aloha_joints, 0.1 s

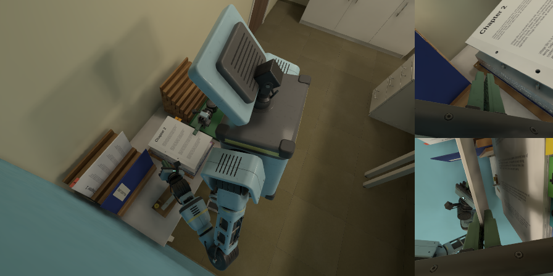R joints 20 43 -48 112 121 -35 -3, 298 -34 121, 9 99 -11, 0 -11 -99, 4. L joints -10 40 -13 132 29 -31 140, 366 194 118, 74 -50 -44, -66 -49 -57, 4. Torso joints 498. Base. Camera 60 495 1126, 14 -46 -87, -92 -39 6
[-0.180, 0.689, -0.230, 2.297, 0.514, -0.546, 2.450, 0.03, 0.343, 0.745, -0.844, 1.954, 2.119, -0.604, -0.052, 0.03, 0.498, 0.000, 0.000, 0.000]

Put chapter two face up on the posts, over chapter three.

[-0.180, 0.688, -0.230, 2.297, 0.513, -0.547, 2.450, 0.06, 0.295, 0.707, -0.816, 1.891, 2.153, -0.645, -0.135, 0.00, 0.498, 0.000, 0.000, 0.000]
